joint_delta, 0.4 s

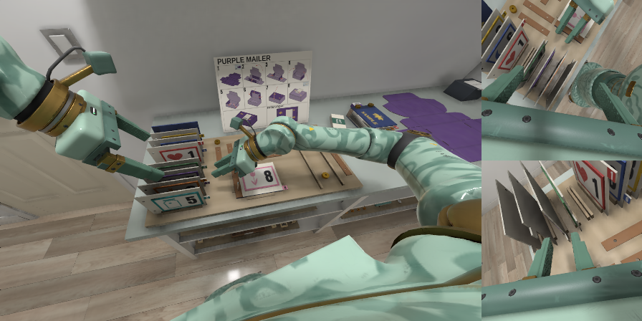R joints 60 53 -68 124 -120 48 -9, 441 -64 114, 25 76 -60, 88 -43 -18, 29. L joints 121 44 -96 121 130 -73 16, 416 68 267, 8 -46 -88, -99 -17 0, 110. Torso joints 295. Base. Head -21 51. Camera 154 -27 505, 58 -22 -78, -36 -93 0

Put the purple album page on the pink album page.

R450499511440754367106500 L500500500500500500501500 B500500500
